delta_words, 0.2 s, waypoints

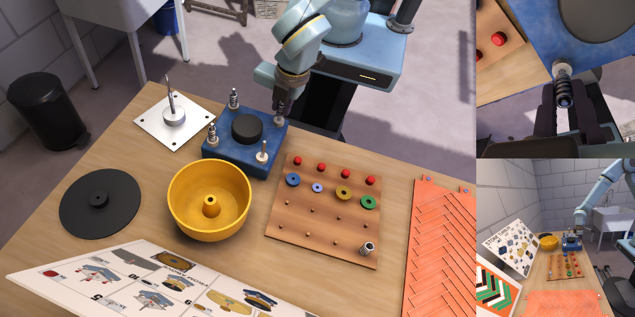R 118 501 493, 1 100 0, -83 0 56, 17. Base. Camera 605, 2 82 58, 100 -3 0

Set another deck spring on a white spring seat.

R down 13 tipaway 0 close 17
